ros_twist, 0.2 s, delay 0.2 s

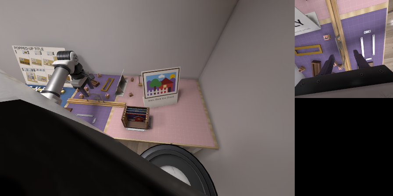R 453 569 144, -1 -1 -100, -92 -39 1, 60. Base. Head 28 51. Camera 237 36 630, 55 29 -78, 47 -88 0

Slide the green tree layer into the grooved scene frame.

twist: {linear: {x: 0.007, y: 0.002, z: -0.070}, angular: {x: 0.00, y: 0.00, z: 0.00}}
gripper: {position: 0.021}
cmd_vel: {linear: {x: 0.000, y: 0.000}, angular: {z: 0.00}}
head: {pan: 0.00, tilt: 0.00}
